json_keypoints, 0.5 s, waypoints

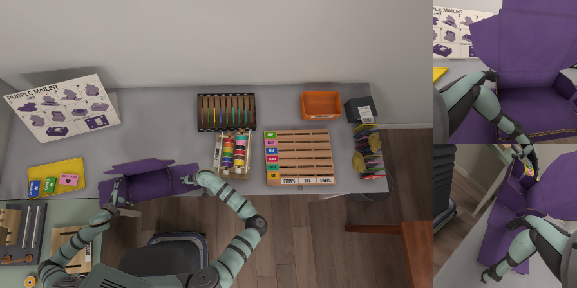R 474 -164 818, -3 -13 -99, 19 97 -13, 81, tips 13 -16 100, 18 93 101, 3 95 101. L 437 131 861, 29 -68 -67, -92 -39 1, 81, tips 16 31 90, 18 -107 92, 3 -110 92. Base. Camera 276 -283 2206, 27 0 -96, -3 -100 -1
{"right": {"points": [477.0, -147.7, 937.0, 464.2, -212.5, 824.8, 482.9, -114.6, 811.3], "thumb": [12.8, -16.3, 99.8], "index": [17.7, 93.4, 101.5], "middle": [3.4, 95.3, 100.9]}, "left": {"points": [402.4, 212.5, 941.0, 390.9, 110.7, 860.8, 483.4, 150.4, 860.2], "thumb": [16.4, 30.7, 89.5], "index": [18.4, -107.2, 92.0], "middle": [2.6, -110.1, 92.1]}, "base": [0.0, 0.0, 0.000]}

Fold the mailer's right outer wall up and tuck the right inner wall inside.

{"right": {"points": [450.7, -144.3, 932.0, 435.0, -196.5, 818.6, 455.7, -124.6, 807.8], "thumb": [13.8, 10.2, 105.3], "index": [16.7, 74.7, 106.3], "middle": [3.1, 84.4, 104.3]}, "left": {"points": [407.6, 218.9, 932.3, 388.4, 118.8, 851.4, 484.1, 150.0, 852.7], "thumb": [-0.4, 24.5, 92.2], "index": [1.3, -107.4, 87.9], "middle": [12.8, -99.1, 96.1]}, "base": [0.1, 0.6, 0.000]}
